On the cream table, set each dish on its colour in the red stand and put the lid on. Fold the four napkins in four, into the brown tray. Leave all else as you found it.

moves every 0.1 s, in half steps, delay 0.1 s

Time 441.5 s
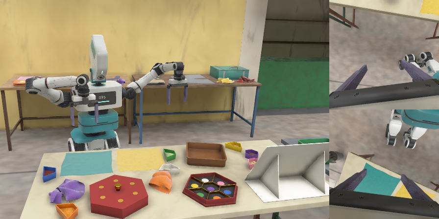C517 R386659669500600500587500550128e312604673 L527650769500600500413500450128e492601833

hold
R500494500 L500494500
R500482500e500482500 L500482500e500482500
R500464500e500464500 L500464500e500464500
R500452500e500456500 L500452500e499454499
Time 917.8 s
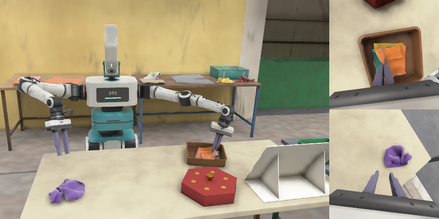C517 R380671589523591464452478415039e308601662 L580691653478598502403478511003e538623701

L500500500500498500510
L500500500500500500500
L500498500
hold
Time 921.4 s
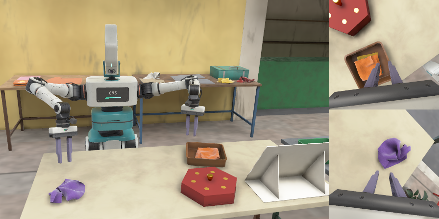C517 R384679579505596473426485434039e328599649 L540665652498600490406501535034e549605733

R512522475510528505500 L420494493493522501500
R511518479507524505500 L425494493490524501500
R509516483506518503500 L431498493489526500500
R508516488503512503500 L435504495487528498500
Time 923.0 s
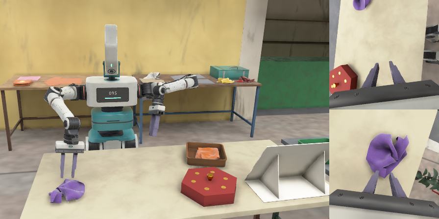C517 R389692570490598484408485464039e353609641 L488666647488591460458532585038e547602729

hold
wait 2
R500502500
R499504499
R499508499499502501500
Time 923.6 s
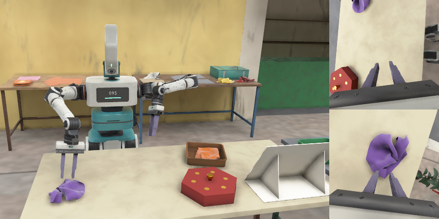C517 R389692570490598484408485465039e354610641 L488666647488591460458532585038e547602729

R500512500
R500514500500502500500
R499514499500504500500
R500514497499504499500
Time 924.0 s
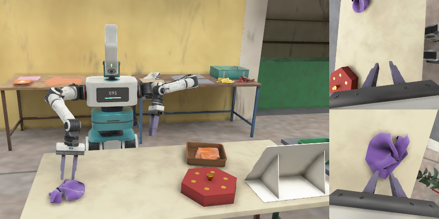C517 R389695570490598484407484466039e355611641 L488666647488591460458532585038e547602729

R500516497
R499514499500502500500
R500512500500502500500
R501510499500502500500
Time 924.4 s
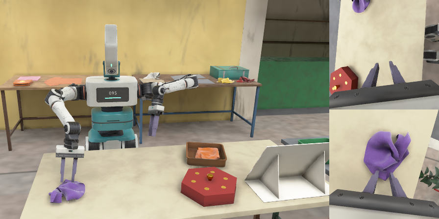C517 R389698569490598483406485468039e355613640 L488666647488591460458532585038e547602729

R499506499
R500502500
hold
hold
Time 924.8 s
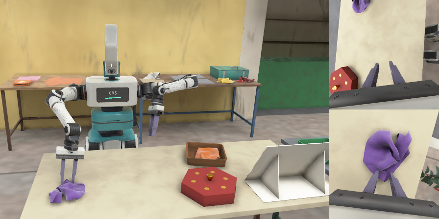C517 R389699569490598483406485469039e355614640 L488666647488591460458532585038e547602729

R503502500500500500494
R504502502500500500489
R507502502
R506502500500500500490
R504500502
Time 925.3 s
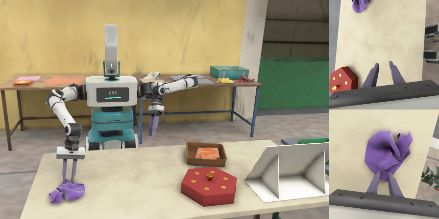C517 R390699569490598483406485469023e356614640 L488666647488591460458532585038e547602729

R506500503500500500495
R507500502
R506500500500500500495
R504500502
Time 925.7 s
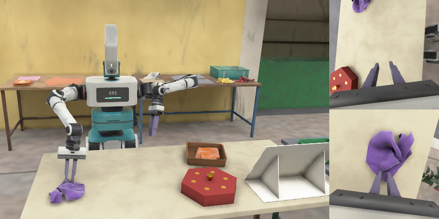C517 R391699570490598483406485469013e357614640 L488666647488591460458532585038e547602729

R506500503500500500493
R508500503499500501493
R508502503499500501495
R506502500500500500495
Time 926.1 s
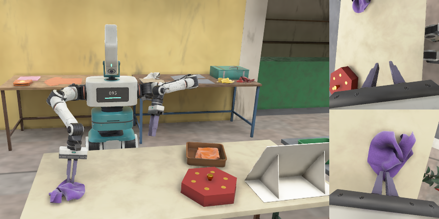C517 R393700570489598483406484469010e357613640 L488666647488591460458532585038e547602729

R501500499501500499495
R500500500
hold
hold
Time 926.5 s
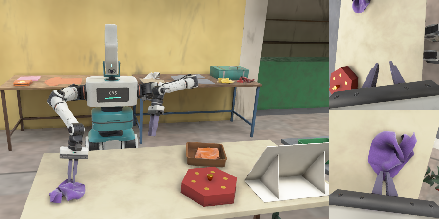C517 R393700570490598483406485469010e358614640 L488666647488591460458532585038e547602729

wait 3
R500498500
hold
R500496500
R500494500
R501490501
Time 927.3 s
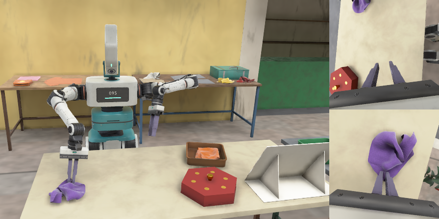C517 R393699570490598483406485469010e357613640 L488666647488591460458532585038e547602729

R504488504499502499500
R505486509
R505484512500500497500
R507482513502500496500
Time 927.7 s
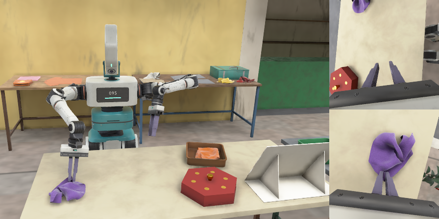C517 R394696572490598483406485470010e355611641 L488666647488591460458532585038e547602729

R508480514502500496500
R509480516502500496500
R509480516502500496500
R508480514502500496500
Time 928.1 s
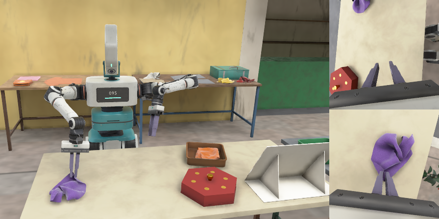C517 R396692575494598483405489470010e352607641 L488666647488591460458532585038e547602729

R507484513
R505488509501500499500
R505492506501500499500
R503496503
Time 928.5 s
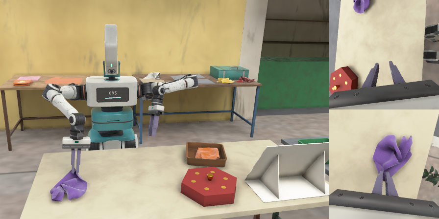C517 R397689577495599484405491470010e351605642 L488666647488591460458532585038e547602729

hold
hold
R501496504
R505488512500498497500
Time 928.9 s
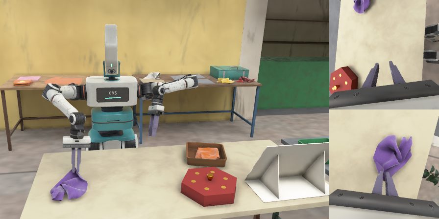C517 R397688578496599485405491470010e351605642 L488666647488591460458532585038e547602729

R511478520
R515470527502500496500
R517464530
R519460535502500496500e491468511
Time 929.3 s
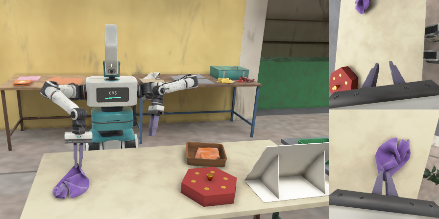C517 R400682583499599485405494469010e348600644 L488666647488591460458532585038e547602729

R520462536502500496500e491466514
R519462535502500496500
R519464535503500497500
R520464536503500497500
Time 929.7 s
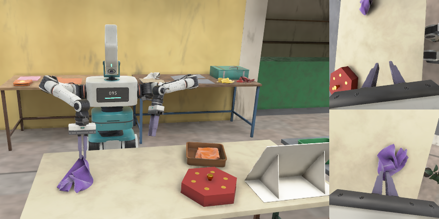C517 R405673591501599486405497469010e346594647 L488666647488591460458532585038e547602729

R520468539502498496500
R520476542
R521482543503500500500
R522488548
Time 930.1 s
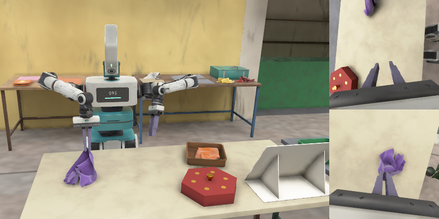C517 R409668600503599487405499469009e344589649 L488666647488591460458532585038e547602729

R524490549503500500500
R524490549
R524490549503500500500
R524492549503500500500
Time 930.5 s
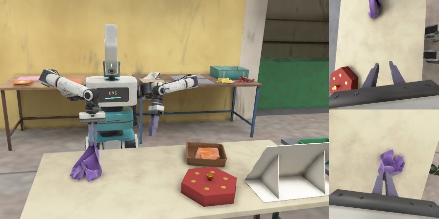C517 R414666611503599488405499469009e345586650 L488666647488591460458532585038e547602729

R521492546503500500500
R518492543503500500500
R514494533
R509496519
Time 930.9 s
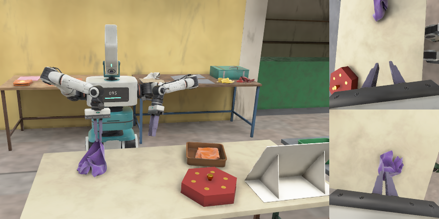C517 R418664620503599489405499469009e347584652 L488666647488591460458532585038e547602729

R504498507
hold
R500500500
hold
R500498500 L503500500
R501492499 L511500500501502499500
R503482497497500497500 L525502501504504496500
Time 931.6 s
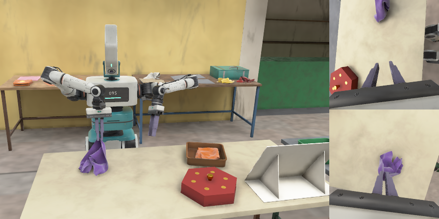C517 R419663621503599490405499469009e347583652 L488666647488591460459532585038e547602730

R506466495494500497500 L548504502507506493500
R509454492493500495500 L568506503509508492496
R512446492492500494500e497476517 L581506504512508489500
R512442492492500494500e495474518 L586506505512508486494
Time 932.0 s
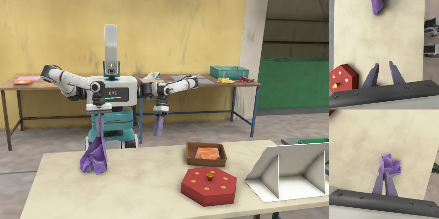C517 R420655620506599485405501469009e346579655 L500667648491593466464529589038e549605733

R512442492492500494500e497478517 L588504503512510486500
R512442492492500494500 L588504503510510488500
R512442489492500494500 L585506503512508489500
R512444489492500494500 L582508503512508489497e499496499
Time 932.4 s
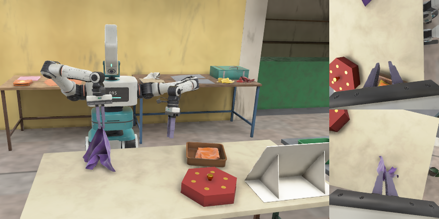C517 R423642618511597479405504469009e345575658 L519668649497597475474524594032e550607735

R513446488492500494500 L575510501512510492500
R513448485492500494500 L569510501512510495500
R516448482492500494500 L566514501510508496500
R515450481493500493500 L562516499509508497500
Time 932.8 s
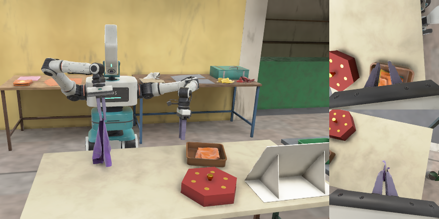C517 R426630615515595473405506468009e346572660 L535670649500599484481516597029e549607734

R515450481493500493500 L561516501510508499500
R515450481492498494500 L561514501511508498500
R516450482492498494500 L562514502511508498500
R515450481492500494500 L561516504510508499500e494496479
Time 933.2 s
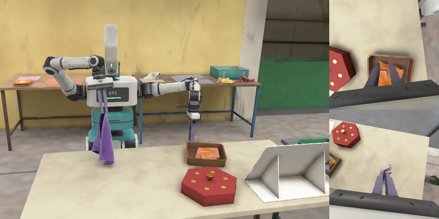C517 R429619611520593468406509467009e348571661 L549674649499600492488508599029e549608729

R515452481492500494500 L557514502509508497500
R515458484492500494500 L552512501509508497500
R510468488 L540510501507506499500
R506480492497500497500 L527506500
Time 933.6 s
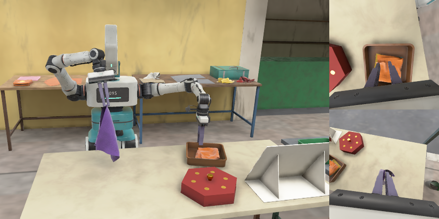C517 R432609607524590463406511467009e351569663 L561677650499600499494501600029e547607724

R503490497 L513502499501502499500
R500496500499500499500
hold
hold
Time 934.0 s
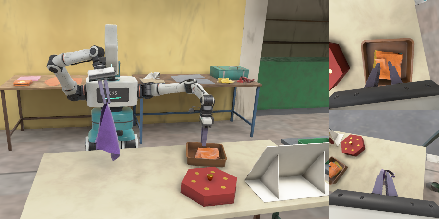C517 R433607606525589462407512466009e351569663 L563677650500600500495500600029e547608723

hold
hold
hold
hold
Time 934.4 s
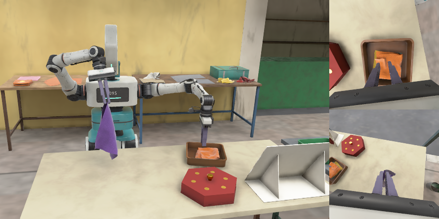C517 R433607606525589462407512466009e351569663 L563677650500600500495500600029e547608723

hold
hold
hold
hold
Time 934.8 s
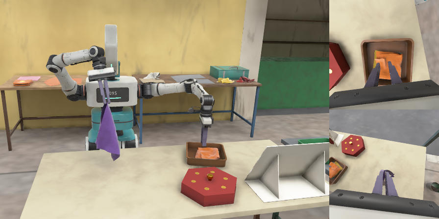C517 R433607606525589462407512466009e351569663 L563677650500600500495500600029e547608723

hold
hold
hold
hold
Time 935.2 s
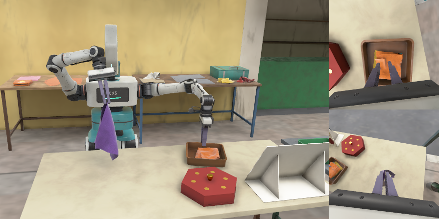C517 R433607606525589462407512466009e351569663 L563677650500600500495500600029e547608723

hold
hold
hold
hold
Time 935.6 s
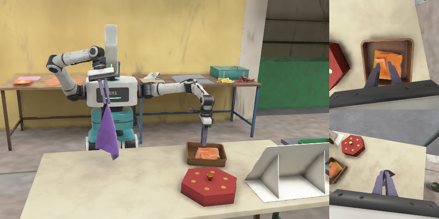C517 R433607606525589462407512466009e351569663 L563677650500600500495500600029e547608723

hold
hold
hold
hold
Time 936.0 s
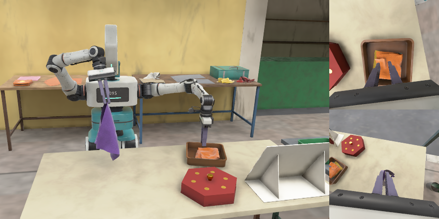C517 R433607606525589462407512466009e351569663 L563677650500600500495500600029e547608723

hold
hold
hold
hold
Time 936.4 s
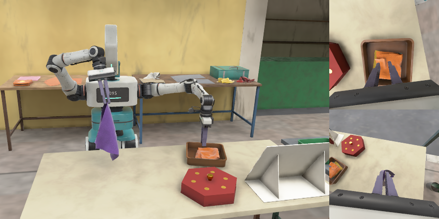C517 R433607606525589462407512466009e351569663 L563677650500600500495500600029e547608723

hold
hold
hold
hold
hold
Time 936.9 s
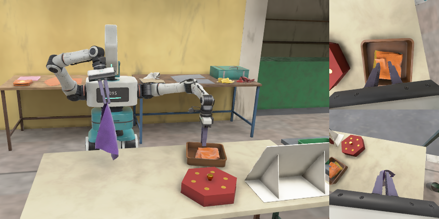C517 R433607606525589462407512466009e351569663 L563677650500600500495500600029e547608723

hold
hold
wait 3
L500504500
L500510500500500500497
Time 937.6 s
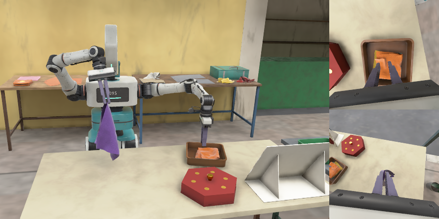C517 R433607606525589462407512466009e351569663 L563677650500600500495500600029e547608723

L501516501
L501520501
L500524500
L500526500500502500500
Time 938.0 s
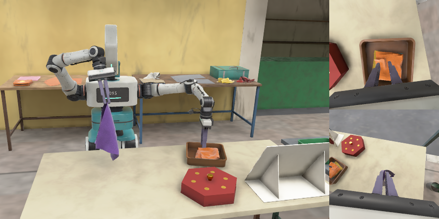C517 R433607606525589462407512466009e351569663 L564681650500600500495500600026e547609723

L501528501
L501528501
L501526501499502499500
L501526501e501502501
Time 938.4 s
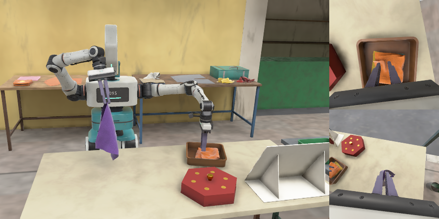C517 R433607606525589462407512466009e351569663 L564687650500600500496500600026e548612723

L501524501
L501522499499502501500
L500518500
L500510500
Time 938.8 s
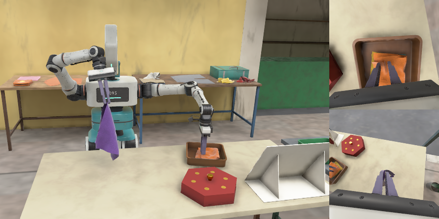C517 R433607606525589462407512466009e351569663 L564693650500600500498500600026e548612723

L500504500
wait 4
L500500500500500500493
hold
hold
L500500500500500500504
